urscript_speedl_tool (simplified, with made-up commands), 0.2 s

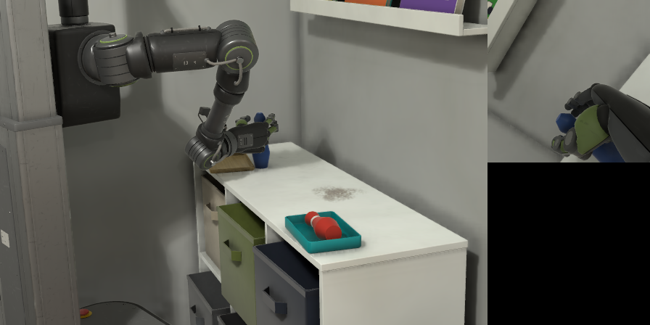R 24 420 2041, 18 -16 97, 98 4 -18, 47, tips 16 18 113, 25 83 113, 7 81 114, -12 46 64, -26 44 58. Camera 546, -1 25 97, 100 4 0

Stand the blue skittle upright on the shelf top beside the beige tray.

speedl(in_tool([-0.028, 0.006, -0.005, -0.01, -0.01, 0.04]), a=5)
rq_move(117)
set_thumb([0.000, 0.000, 0.000])
set_index([0.000, 0.007, 0.000])
set_middle([0.000, 0.000, 0.000])
set_ring([0.000, 0.000, 0.000])
set_little([0.000, 0.000, 0.000])
